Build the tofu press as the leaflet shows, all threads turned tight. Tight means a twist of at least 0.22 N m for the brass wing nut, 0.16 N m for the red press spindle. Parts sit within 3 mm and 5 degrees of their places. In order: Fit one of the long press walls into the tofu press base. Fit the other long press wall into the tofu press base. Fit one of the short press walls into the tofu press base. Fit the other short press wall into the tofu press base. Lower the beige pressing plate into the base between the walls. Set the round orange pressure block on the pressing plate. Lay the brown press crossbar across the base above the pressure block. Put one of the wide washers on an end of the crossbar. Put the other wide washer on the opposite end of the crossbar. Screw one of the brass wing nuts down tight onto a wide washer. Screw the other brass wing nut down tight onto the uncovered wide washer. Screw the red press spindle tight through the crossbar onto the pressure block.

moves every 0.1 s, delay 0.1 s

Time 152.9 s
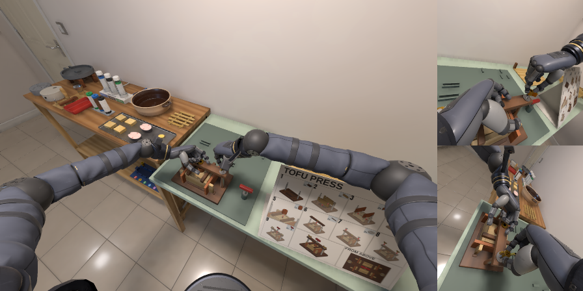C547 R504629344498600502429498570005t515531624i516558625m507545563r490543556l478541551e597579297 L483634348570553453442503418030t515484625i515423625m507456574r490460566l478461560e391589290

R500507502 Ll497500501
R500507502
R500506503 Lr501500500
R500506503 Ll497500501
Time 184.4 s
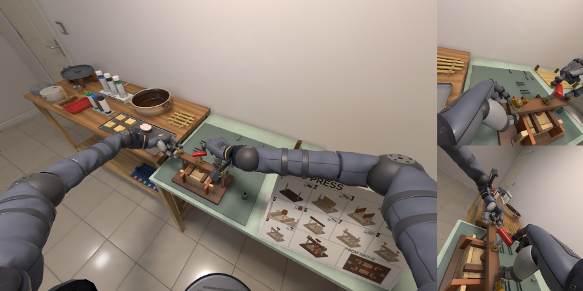C547 R491627352476593529440462571037t515512624i514585625m507544574r490540566l479539559e594576299 L455640369573557462453501412015t516474624i516433625m507455563r490457556l478458551e396590293

Ri500495500
R500501499i501495500
R502501496i501495500e502497500
R504501492e505498498
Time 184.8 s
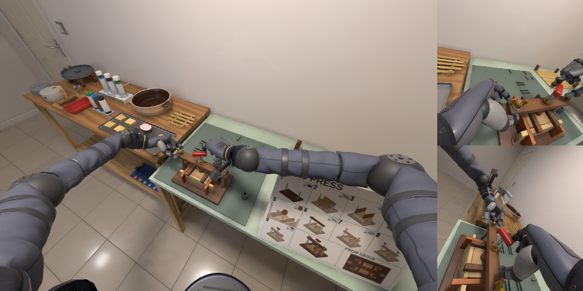C547 R491627352476593529440463571036t515512624i514582625m507544574r490540566l479539559e594577299 L455640369573557462453501412015t516474624i516433625m507455563r490457556l478458551e396590293

R503501487
R499501484
R493501483
R487500486
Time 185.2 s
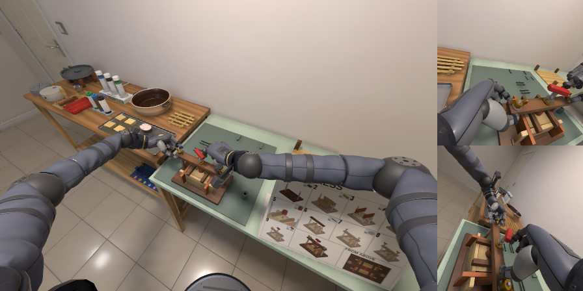C547 R492627346476593529440463571034t515513624i515579625m507544574r490540566l479539559e596577297 L455640369573557462453501412015t515474624i516433625m507455563r490457556l478458551e396590293

R482501491i501499500
R479501498i501501500
R480501507
R483501513i501503500
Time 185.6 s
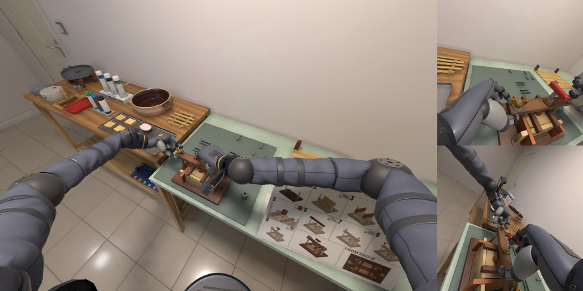C547 R484627343476593529440463571033t515512624i515577625m507544574r490540566l479539559e591580299 L455640369573557462453501412015t515474624i516433625m507455563r490457556l478458551e396590294

R490501519i500504500e487494508
R497501522i500505500
R505501522i499506500
R512501518i499506500
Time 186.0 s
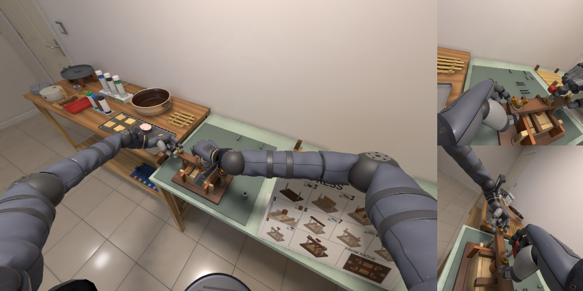C547 R481627350476593529440463571034t515512624i516579625m507544574r490540566l479539559e586578302 L455640369573557462453501412015t516474624i516433625m507455563r490457556l478458551e396590294

R518501512
R521501506
R520501498
R518502491i499498500
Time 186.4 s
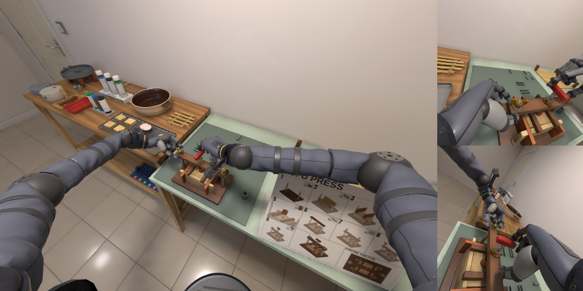C547 R488628354476593529440463571038t515512624i515586625m507544574r490540566l479539559e590577301 L455640369573557462453501412015t516474624i516433625m507455563r490457556l478458551e396590293

R512502484i499496500
R505501481e510501494
R497501480i500494500
R490502481i501495500
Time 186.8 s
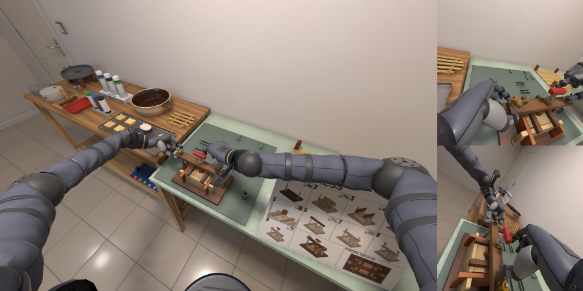C547 R492628347476593529440462571033t515516624i514584625m507544574r490540566l479539559e596578297 L455640369573557462453501412015t516474624i516434625m507455563r490457556l478458551e396590293

R483502486t500495500i501495500
R479501494t500499500i502496500
R477501502
R479501509i501501501
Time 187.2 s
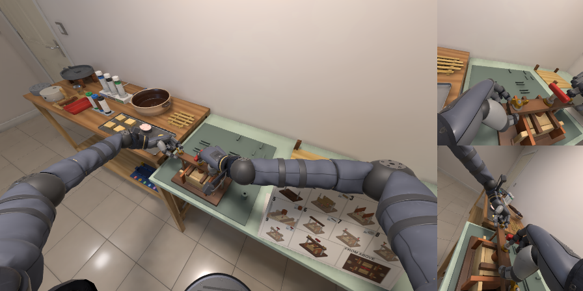C547 R486629343476593529440462571034t515512624i515577625m507544574r490540566l479539559e592581298 L455640369573557462453501412015t515474624i516433625m507455563r490457556l478458551e395590294

R486501517i501503501
R493501521i500505501
R501501522i500506500e495491505
R508501521i499506500
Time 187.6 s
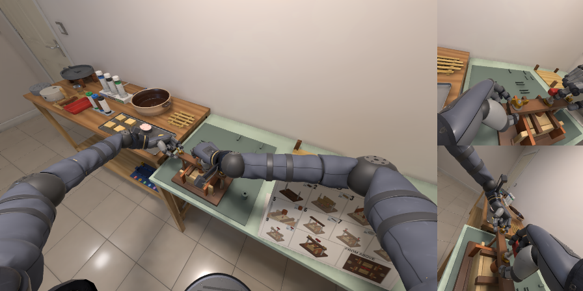C547 R481629349476593528440463571033t515512624i516577626m507544574r490540566l479539559e586581301 L455640369573557462453501412015t515474624i516433625m507455563r490457556l478458551e396590294

R515501517i499506500
R520502509
R521502501
R519501494
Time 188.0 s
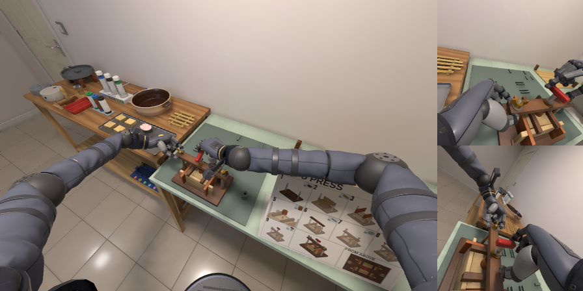C547 R487629354476593529440463571037t515512624i516585626m507544574r490540566l479539559e589578301 L455640369573557462453501412015t515474624i516433625m507455563r490457556l478458551e396590294

R514501487i499497499
R508502483
R500502481i499495499
R493502480i500496500e500504499
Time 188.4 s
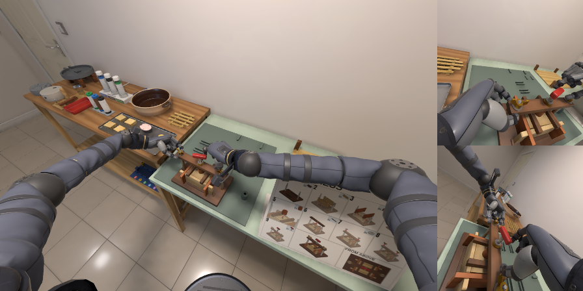C547 R493629349476593529440462571031t513518624i514584625m507544574r490540566l479539559e595579297 L455640369573557461453501412015t515474624i516433625m507455563r490457556l478458551e396590293

R486502483t503492501i501496501
R480502489t502491501i502496501
R477502498t501497500
R477503505t500501500 Lt500471489
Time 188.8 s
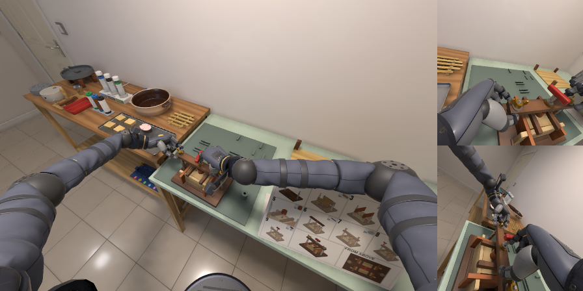C547 R487629343476593529441462571035t515511625i514578625m507544574r490540566l479539559e593581298 L455640369573557461453501412015t515474624i516433625m507455563r490457556l478458551e395590294

R481501514i501503500
R488500519499500499500i501505500
R495498522494500495500i500507500
R501497520489500491500i500507500
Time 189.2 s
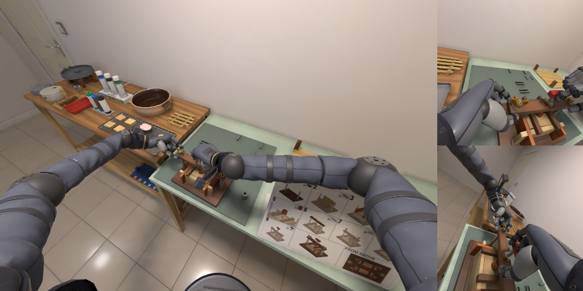C547 R481629348477593527440465571033t515512625i516577625m507544574r490540566l479539559e586581301 L455640369573557461453501412014t515473624i516433625m507455563r490457556l478458551e396590294

R504495517487500489500i499506500e484457516
R505495512488500490500e483461513
R503496507493500494500
R501499503497500498500i498500500
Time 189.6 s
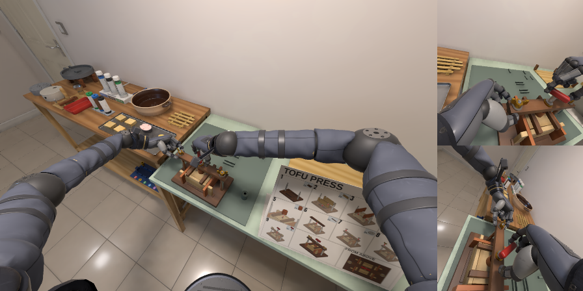C547 R483628353491599511436486575036t515513625i516584625m507544574r490540566l479539559e579565307 L455640369573557461453501412014t515473624i516433625m507455563r490457556l478458551e396590294

hold
R500501501i499499500
R500501501500499499500i499498500
R500500501500491499500i500497500
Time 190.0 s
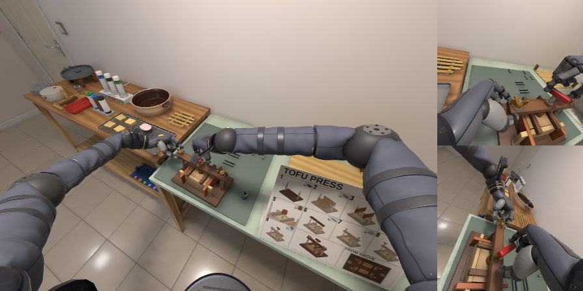C547 R483627353492599510436487575036t515513625i515584625m507544574r490540566l479539559e578563308 L455640369573557461453501412014t515474624i516433625m507455563r490457556l478458551e396590294

R500497501500483500500 Lt501472490
R501483501500487501500
R503471499499497500500
R511476490496507497500e509479499
